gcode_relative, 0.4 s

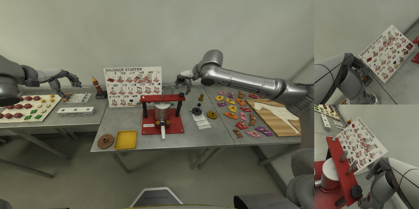R 635 -179 234, 0 -1 -100, 81 58 -1, 36, tips 13 15 134, 16 87 135, 7 47 80, -11 44 71. L 558 380 314, 17 -5 -98, -95 26 -17, 60, tips 12 -13 134, 25 -89 135, 7 -89 136, -11 -90 132. Base. Head -3 46. Camera 134 -3 637, 69 -4 -72, -5 -100 0

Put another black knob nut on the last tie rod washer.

T1 G91 G1 X49.7 Y-24.6 Z-58.2 A0.2 B-0.1 C13.3 S36.1
T2 G91 G1 X0.4 Y-0.3 Z-0.1
